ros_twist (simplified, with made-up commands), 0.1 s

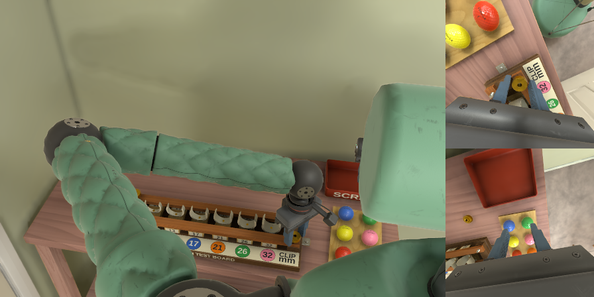R 669 -214 143, 0 0 -100, -26 -97 0, 44. L 555 4 67, -1 0 -100, -54 84 1, 37. Base. Camera -148 223 1022, 74 -4 -67, -6 -100 -1

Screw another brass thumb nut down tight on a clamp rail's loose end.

right_twist: {linear: {x: 0.000, y: 0.000, z: 0.000}, angular: {x: 0.00, y: 0.00, z: 0.00}}
right_gripper: {position: 0.044}
left_twist: {linear: {x: -0.004, y: 0.000, z: 0.000}, angular: {x: -0.02, y: -0.03, z: 1.00}}
left_gripper: {position: 0.019}
cmd_vel: {linear: {x: 0.000, y: 0.000}, angular: {z: 0.00}}
